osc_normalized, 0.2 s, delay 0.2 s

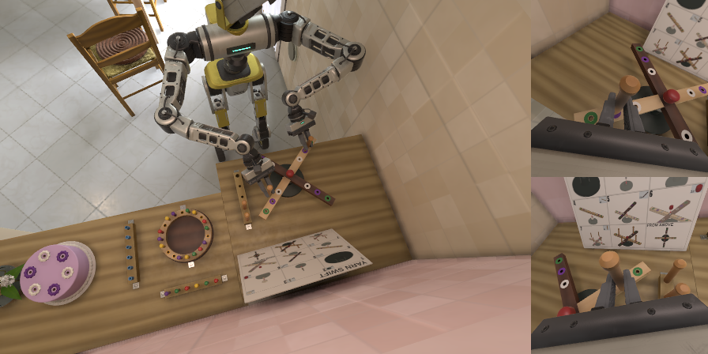R 664 -65 158, 77 22 -60, 27 -96 0, 15. L 517 162 132, 76 19 -62, 24 -97 1, 15. Base. Camera 895 -214 1094, -29 16 -94, 32 94 6

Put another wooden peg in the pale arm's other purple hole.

[0.013, 0.001, -0.066, 0.000, 0.000, 0.000, 1.00, 0.000, 0.000, 0.000, 0.000, 0.000, 0.000, 1.00, 0.000, 0.000, 0.000]
